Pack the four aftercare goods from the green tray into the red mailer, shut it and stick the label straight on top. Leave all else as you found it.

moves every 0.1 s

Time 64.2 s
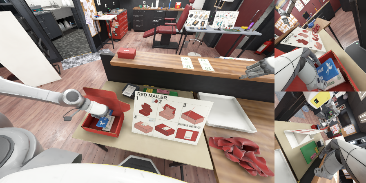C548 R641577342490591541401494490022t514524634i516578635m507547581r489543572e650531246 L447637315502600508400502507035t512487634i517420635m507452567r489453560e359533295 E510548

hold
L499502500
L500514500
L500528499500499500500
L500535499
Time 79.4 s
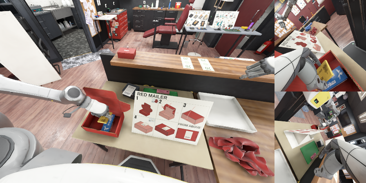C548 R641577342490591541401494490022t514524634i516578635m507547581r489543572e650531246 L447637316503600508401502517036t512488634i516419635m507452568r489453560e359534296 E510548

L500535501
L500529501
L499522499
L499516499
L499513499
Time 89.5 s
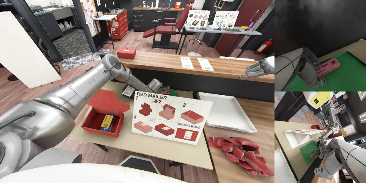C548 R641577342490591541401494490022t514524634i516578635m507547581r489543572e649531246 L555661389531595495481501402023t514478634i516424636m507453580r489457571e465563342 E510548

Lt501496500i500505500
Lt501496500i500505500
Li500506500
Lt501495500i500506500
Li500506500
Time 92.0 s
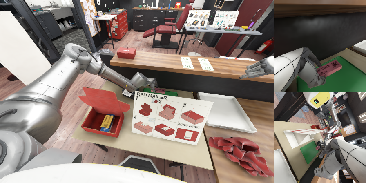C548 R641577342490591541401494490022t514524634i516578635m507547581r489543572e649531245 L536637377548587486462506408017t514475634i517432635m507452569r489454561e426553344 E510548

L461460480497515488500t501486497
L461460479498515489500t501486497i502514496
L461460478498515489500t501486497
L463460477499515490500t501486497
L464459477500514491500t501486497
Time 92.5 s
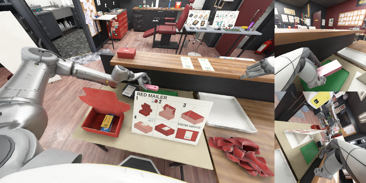C548 R641577342490591541401494490022t514524634i516578635m507547581r489543572e650531245 L517616366557577471441514420017t514475634i517432636m507452568r489453560e395551334 E510548

L465459475501514492500t501486497
L466459473502514494500t501486497
L467460472503514496500t501486497
L467460471504515497500t501486497e474480476
L467462468506515498500t501486497
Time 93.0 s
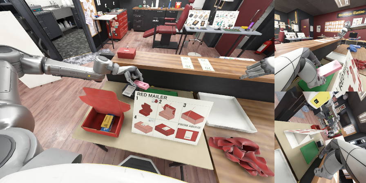C548 R641577342490591541401494490022t514524634i516578635m507547581r489543572e650531246 L500594353556574462426524437017t514475634i517432636m507452568r489453560e377542320 E510548

L466465466507515500500t501486497
L466467463509515502500t501486497
L465472461510515503500t501486497
L463481460511515504500t501486497
L462490460511515505500t501486497
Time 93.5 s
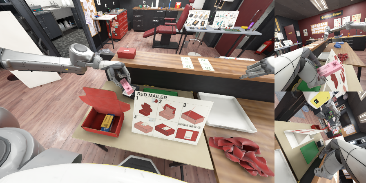C548 R641577342490591541401494490022t514524634i516578635m507547581r489543572e650531246 L482580334543583464412530463017t514475634i517432636m507452568r489453560e364529303 E510548

L462500461512515505500t501486497
L463509463513515505500t501486497
L465517467513514506500t501486497
L467522471513513507500t501486497
L470527477514513507500t501486497
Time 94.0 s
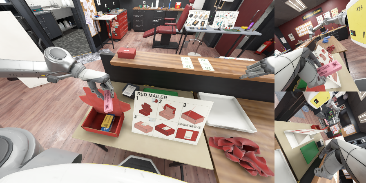C548 R642576342490591541401494490022t514524634i516578635m507547581r489543572e650531246 L463586317528593477404526492017t514475634i517432636m507452568r489453560e355525284 E510548

L474531483515512507500t501486497
L478533491516510507500t501486497
L481534498516509506500t501486497
L485536504516508506500t501486497
L488538508517507506500t501486497
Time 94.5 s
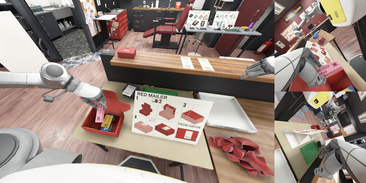C548 R642577342490591541401494490022t514524634i516578635m507547581r489543572e650531246 L452605315515599502402515515017t514475634i517432636m507452568r489453560e353526279 E510548

L491542513518507506500t501486497
L493545515517506506500t501486497
L496544513513504504500t501486497e505514524
L497539508509503503500t501486497e506515522
L498524504t501486497
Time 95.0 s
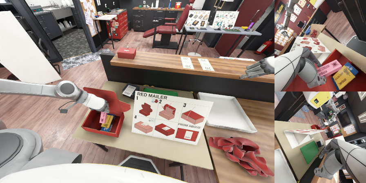C548 R642577342490591541401494490022t514524634i516578635m507547581r489543572e650531246 L448628322508596526404501526017t514475634i517432636m507452568r489453560e355534288 E510548

Lt501486497
Lt501486497
Lt501490498i501510497
Lt500494499i500506498
Lt500494499m500500501r500501501
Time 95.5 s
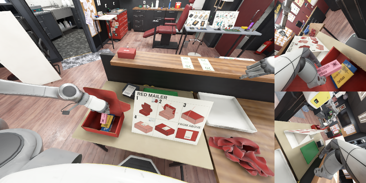C548 R642577342490591541401494490022t514524634i516578635m507547581r489543572e650531246 L448629323508596527404500527018t514475634i516432636m507452568r489453560e355535289 E510548

L500499500t500494499m500500502r500501502
Lt500494499
hold
L500499499
hold
hold
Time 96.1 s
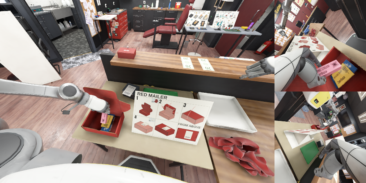C548 R642577342490591541401494490022t514524634i516578635m507547581r489543572e650531246 L448629323508596527404500527018t514476634i516431635m507452569r489454562e355535289 E510548

L500515498500499500500
L500530498500498500500
L500531498t500493499m500500501
L499523498500499499500t500491499i501509498
L499517498t501490498i502510497m500500499r500500499
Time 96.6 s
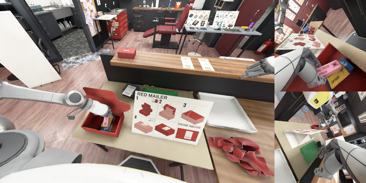C548 R641577342490591541401494490022t514524634i516578635m507547581r489543572e650531246 L449642322508596527403501524018t514476634i516431635m507452570r489454562e357542294 E510548

L499513498500500500500t500491498i501509498
L500512499t500494499i501507499
L500512499t500494499m499500501
L499512499t500494499i501507498r500500501
L499511499t500494499
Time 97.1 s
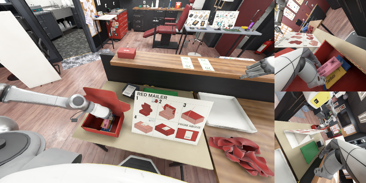C548 R641577342490591541401494490022t514524634i516578635m507547581r489543572e650531246 L449649322508596526403501525018t514476634i516432636m507452569r489454562e357547296 E510548

L500511499
L500511499t500493499
L499507499
hold
hold
hold
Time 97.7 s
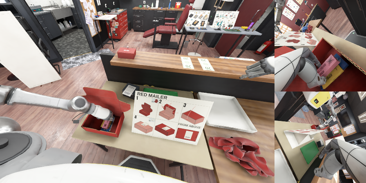C548 R641577342490591541401494490022t514524634i516578635m507547581r489543572e650531246 L449652322508596527403501524018t514476634i517432635m507452570r489454562e358550297 E510548

hold
Lt500495499i501505499
Lt500498500i500502500
Lt500501500i500499500
hold
Lt500501500i500499500
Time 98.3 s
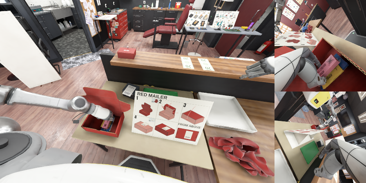C548 R642577342490591541401494490022t514524634i516578635m507547581r489543572e650531246 L449652322508596527403501525020t514477634i517430636m507452570r489454562e358550297 E510548

Lt500501500i500499500
Lt500503500i500497500
Lt499505500i500492500m500500502r500501503
Lt499504500i499491500m500502504r500501505
Lt500501500m500500504r500502507
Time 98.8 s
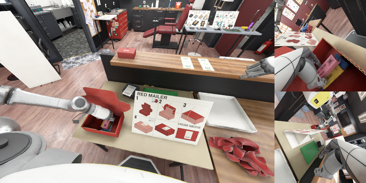C548 R642577342490591541401494490022t514524634i516578635m507547581r489543572e650531246 L449652322508596527403501525028t513482634i517423636m507452572r489455565e358550297 E510548

Lt501498500m500500507
Lm500500506r500501504
Lt500497500m500500505
hold
Lr500500501
Lm500500501
hold
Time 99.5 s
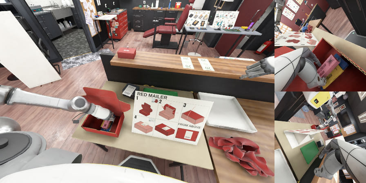C548 R641577342490591541401494490022t514524634i516578635m507547581r489543572e650531246 L449652322508596527403501525026t514478634i516420636m507453580r489456571e358550297 E510548

L500498499
L500490499
L499481499
L499476499
L498474497
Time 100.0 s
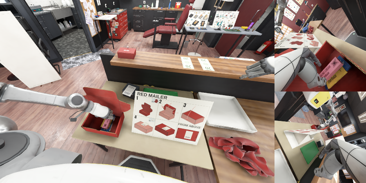C548 R641577342490591541401494490022t514524634i516578635m507547581r489543572e650531246 L448645322508596527403501525026t514478634i516420636m507453580r489456571e357545295 E510548

L496469494
L494463490
L492459487
L492462486
L495476491
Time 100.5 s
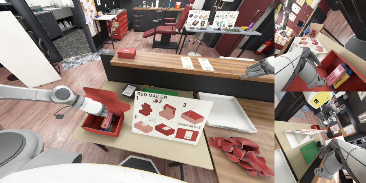C548 R642577342490591541401494490022t514524634i516578635m507547581r489543572e650531246 L445626317508596527403501524026t514478634i516420636m507453580r489456571e353532283 E510548

hold
hold
hold
hold
L499499498 B497504500
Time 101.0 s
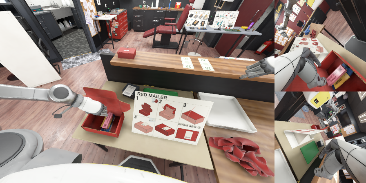C548 R641577342490591541401494490022t514524634i516578635m507547581r489543572e650531246 L445625317508596527403501525026t514478634i516420636m507453580r489456571e353531281 E510548

B490510500
B483518499
B477525499
B471532499
B465537499
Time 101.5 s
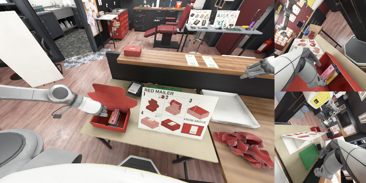C548 R641577342490591541401494490022t514524634i516578635m507547581r489543572e652531247 L445625316508596527403501524026t514478634i516420636m507453580r489456571e354531281 E510548

B460542499
B457546498
B454550498
B453551498
B451553499
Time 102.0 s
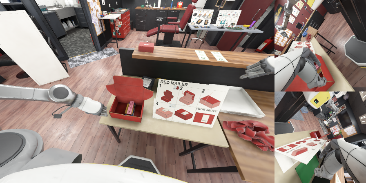C548 R641577342490591541401494490022t514524634i516578635m507547581r489543572e653531248 L445625317508596527403501525026t514478634i516420636m507453580r489456571e356531283 E510548

B452552499
B454550498
B456547498
B460543499
B464539499
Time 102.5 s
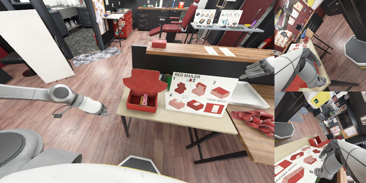C548 R642576342491591541401494490022t514524634i516578635m507547581r489543572e653531248 L445625317508596527403501525026t514478634i516420636m507453580r489456571e356531283 E510548

B470533499
B475527499
B482519500
B489512500
hold
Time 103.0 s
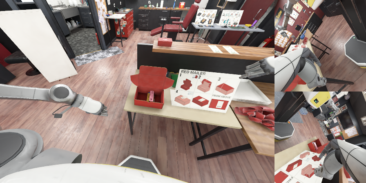C548 R642576343491591541401494490022t514524634i516578635m507547581r489543572e651531248 L445625317508596527403501525026t514478634i516420636m507453580r489456571e354531282 E510548

hold
R500502497501500500500t500501500 L503500501501500499500i500502500
R488508482507501500500t501505500i500496500 L510503508505499495500t501496500i501506500
R473515465513502501500i500495500 L517507516509498490500t501495500i500507500
R463522462516503502500i500495500 L524509521512498489500t501495500i500507500
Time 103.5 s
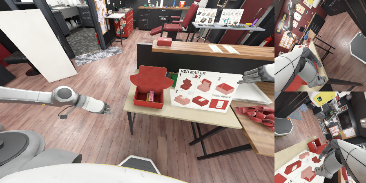C548 R634581334491585551400495491016t515528634i516574636m507547580r489543572e651529234 L450627322516593534403508523019t514475634i516425636m507453580r489456571e353535283 E510548

R459528471517502504500t500503499i500496499 L529510524514499492500t501495500
R461530488516501505500t501510498i501491498m500500497r500500497 L533508524513501496500t500498499i500504499
R466530500514499505500t500501500i500498500m500501500r501500500 L535504522511503500500t501493499i501508498m500500499r500500499
R467530509512497504500t500504499i501495499m500500499r500500499 L536498522509506504500t500499500i500500499m500500501r500501500
R466531516511494503500t499495501i499504501m500500502r500500501 L535491526506510507500i500498500r500501500
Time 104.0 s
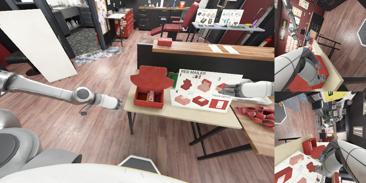C548 R615596334485570570401491489008t516533633i517568634m507547579r489543571e651529223 L469629335520584550405505531011t515469634i517431635m507453580r489457571e363540304 E510548

R464529524508491502500r500500501 L531485530502512509500m500500501r500500501
R463523532503489500500e503528547 L525481534499513510500
R463517537499487497500 L520478538496514509500e531484526
R462510540495486494500 L516477541495514508500e525497521
R462504539491486493500 L512478542494514507500e523502520
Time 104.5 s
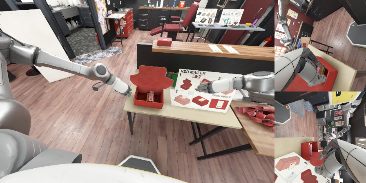C548 R596607352472570565406494467013t515530634i516571635m507547581r490543572e651542247 L480619354518589541416492554014t515471634i517429635m507453581r489457572e381529322 E510548

R464497536489487492500 L509477544493514506500
R468492533489488491500 L508476544493514504500
R470489530489488490500 L506476543494514504500
R472487528488488490500 L504476541495515503500
R473486526488488490500 L503475540495516503500
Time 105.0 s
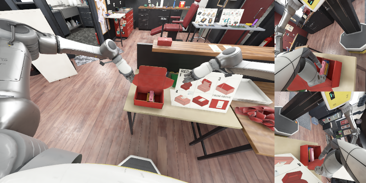C548 R581603367472586542415499447014t515530634i516571635m507547581r490543572e638539279 L484607376521595524434495575014t515471634i517429635m507453581r489457572e396530332 E510548

R474485524489488490500 L502477538495516502500
R474486523489488490500 L502478536496516502500
R475492522489489491500 L502486532497514502500
R476502521490490492500 L504499527497512502500
R481508515493493494500 L504507519498509501500
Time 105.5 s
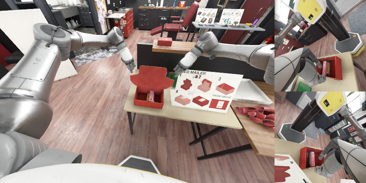C548 R569601379480596520428499431014t515530634i516571635m507547581r490543572e614538305 L486601393524597511456501590014t515471634i517429635m507453581r489457572e419535341 E510548

R490506507497497496500 L503506508
hold
L499499496
R500499496501500500500 L499499497501500501500
R500500499
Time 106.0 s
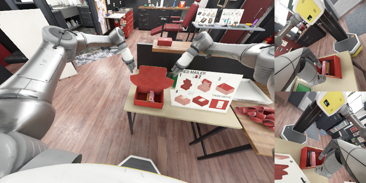C548 R567602380482597519429500430014t515530634i516571635m507547581r490543572e608539309 L487602394523597511458500591014t515471634i517429635m507453581r489457572e423537343 E510548

Le508501502
Le509494501
Le511489501
Le512489501
Le512491501
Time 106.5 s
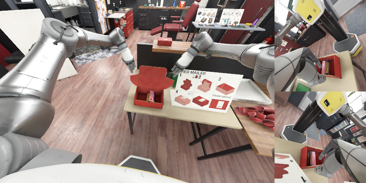C548 R567602380482597519429500430014t515530634i516571635m507547581r490543572e608539309 L487602394523597511458500591014t515471634i517429635m507453581r489457572e425532343 E510548

hold
hold
hold
hold
hold
Re494501504
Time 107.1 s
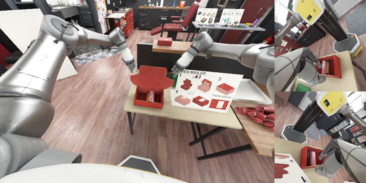C548 R567602380482597518429500430014t515530634i516571635m507547581r490543572e608539309 L487602394523597511458500591014t515471634i517429635m507453581r489457572e426530342 E510548

Re492496505
R499499498e491492505
Re491491504
Re490491505
Re490493505
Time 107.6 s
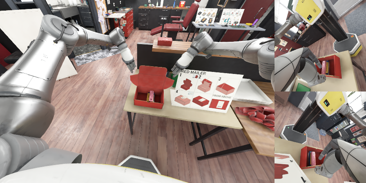C548 R567602380482597518429500430014t515530634i516571635m507547581r490543572e606533309 L487602394523597511458500591014t515471634i517429635m507453581r489457572e426530342 E510548

hold
hold
hold
R497511501500499500500 L502511500
R495523504 L504523500500499500500
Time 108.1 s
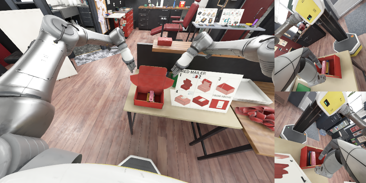C548 R567603380482597518429500429014t515530634i516571635m507547581r490543572e605533310 L487603395523597511458500591014t515471634i517429635m507453581r489457572e427531343 E510548

R493528505500499500500 L504529501
R494525505 L504526502
R495521503 L505522500
R496518501 L504516499
R498510499 L502510498
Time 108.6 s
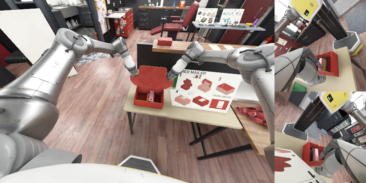C548 R564616383481597518430500429014t515530634i516571635m507547581r490543572e600543314 L490616395523597510457500591014t515471634i517429635m507453581r489457572e430541344 E510548

hold
L500499499
Rt500502500i500499500 Lt500498500
Rt501505500i500496500 Lt501495500i500503500
Lt501495500
Ri500495500 Lt501495500i500503500
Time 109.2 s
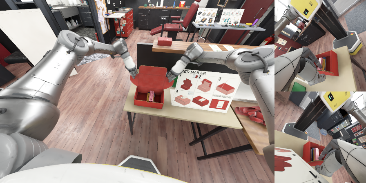C548 R564617383481597518430500429008t516534634i516569635m507547580r490543572e600543314 L490617396523597511457500590009t516467634i517430635m507453580r489457572e431541344 E510548

Rt500503500i500495500 Lt501496500i500503500
Rt500503500i500495500 Lt501496500i500503500
Rt501503500i501495500 Lt501496500i500503500
Rt501503500i501494500 Lt501496500i500504500
Rt500503501i500500499 Lt501496500
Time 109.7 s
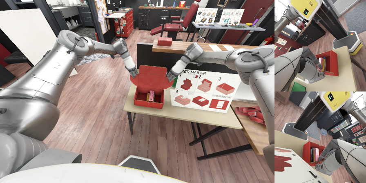C548 R564617383481597518430500429001t516538634i517563636m507547581r490543572e600543314 L490617396523597511457500590001t517461634i517435635m507453580r489457572e431541344 E510548

Rt501503501i500501500 Lt500496500i500504500
Rt501504500 Lt500496500i500504500
Rt501506499 Lt501496500
Rt500502499i500498499 Lt501495498i501504498r500500499
Rt501512496i502487496m500500498r500500498 Lt502484494i503515494m500500497r500500497
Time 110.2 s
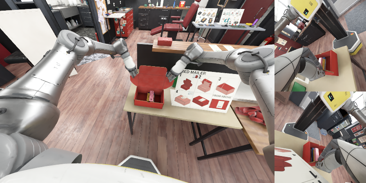C548 R564617383481597518430500429000t517542634i517564636m507547581r490543572e600543314 L490617396523597511457500590000t517458635i517438636m507453580r489457572e431541344 E510548

Rt502522491i504476490m500500496r500500497 Lt503474488i505525488
Rt503530486i505471486r500500497 Lt503472486i505528486m500500496r500500497
Rt503529486i505473486m500500496r500500497 Lt503472487m500500497r500500497
Rt503528486m500500497r500500497 Lt503473487i505526487m500500497r500500497
Rt503528486m500500497r500500497 Lt503473487m500500497r500500497
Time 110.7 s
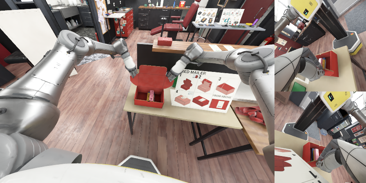C548 R564617383481597518430500429000t518545634i518560635m507547575r490544567e600543314 L490618396523597511458500591000t518455633i518441634m507453576r489457567e431541344 E510548

R500499498500500500500t503528487m500500497r500500497 Lt503473487m500500497r500500497
Rt503528487m500500497r500500497 Lt503473487m500500497r500499497
R500499497500501500500t503528486m500500497r500501497 L499499497501498499500t503473487m500500497r500499497
R498499493501508500500t503528486i505474487m500500497r500501497 L499499493501492499500t503473487m500500497r500499497e489494498
R496499488502515501500t503528486m500500497 L500499487501485498500t503473487m500500497r500499498e478485495
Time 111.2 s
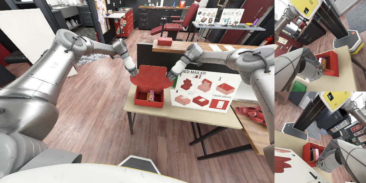C548 R564618382482597519427500431000t518545634i518559635m507547571r490544562e602542312 L490618395523596512454500589000t518455633i518441634m507453571r489456562e428540343 E510548

R494499485503518502500t503528486m500501497r500501498 L501499483501482498500t503473487m500499497e471485492
R493498485503519502500t503528486 L502498483502481498500t503473487r500498499
R491498487503519503500t503528486r499502499 L504498485502481497500t503473486
R489498488504518503500t503528486m500501499 L507498485503482496500t503473486m500499499
R487499489504518503500t503527486e517492485 L509499485503482496500t503473487
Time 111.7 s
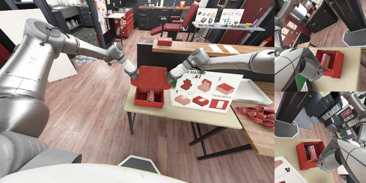C548 R560618377488595529409501459000t518546633i518559635m507548568r489546560e617534302 L491618388521595523427499568000t518455633i518442634m507452568r489453560e412532339 E510548

R486498490504518502500t503527487 L510499486503482496500t503473487
R486499490504518502500t503526487 L510499487504482497500t503474487
R487500491505517501500t503526487 L510500488505483498500t503474487
R488501491507517500500t503526487 L509501487506483498500t503474487
R489503489509516499500t503526487 L507503486508484498500t503474488
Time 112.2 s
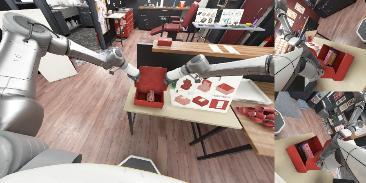C548 R554618373498592539400501491000t518547633i518559635m507549567r489547560e623529296 L496618383515592536409499541000t518454633i518441634m507451568r489453560e405528335 E510548

R490504487510515499500t502526488 L505504485510485498500t503474488
R490506486511515499500t502526488 L505506484511485498500t503475488
R490508486512514499500t502526488 L504508484512486498500t503475488
R491510485514512498500t502526487 L504510483514488497500t503475488
R492513484515510498500t502526487 L503513483515490497500t503475488
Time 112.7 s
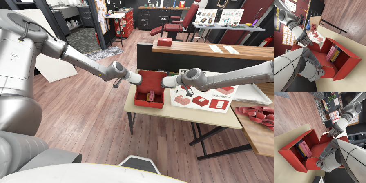C548 R550622368512582556402502518000t518547633i518560635m507549567r489547560e624527294 L498622376506582557401497515000t518454633i518441634m507451568r489453560e403527335 E510548

R493515484516508497500t502525487 L501515482516492498500t503475488
R494517483517505496500t502525487i505473486 L500517482517495499500t503475488
R495520483518503495500t502525487 L499520483519497499500t503475488
R496522484518501495500t502525487 L499522484519499499500t503475488
R497523486518501494500t502525488 L499523486519500500500t503475488e505547505
